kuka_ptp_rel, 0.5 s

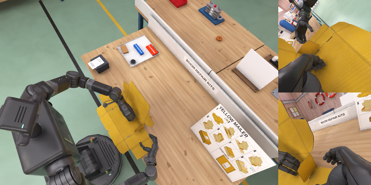R joints 4 23 2 84 91 -61 -10, 436 -195 864, -7 89 -46, 99 11 6, 68, tips 15 5 124, 21 88 126, 4 88 125, -12 89 122, -27 90 109. L joints 42 31 -66 90 70 -51 -48, 424 40 817, 16 -2 -99, -2 100 -2, 77, tips 12 -2 124, 21 -93 125, 4 -93 125, -12 -94 122, -28 -95 107. Torso joints 376. Base. Camera 243 -389 2060, 26 39 -89, 85 -53 1

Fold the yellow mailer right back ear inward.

R: PTP_REL {A1 -13.87, A2 4.88, A3 2.71, A4 24.78, A5 -12.17, A6 7.08, A7 -2.22}
R: GRIP(67.6)
L: PTP_REL {A1 -1.92, A2 5.65, A3 1.04, A4 6.80, A5 -0.23, A6 -0.01, A7 1.62}
L: GRIP(68.4)
L: SET_thumb({thumb_x 2.0, thumb_y 3.3, thumb_z -0.1})
SET_base({forward 0.4, left -0.1, turn_left -0.02})
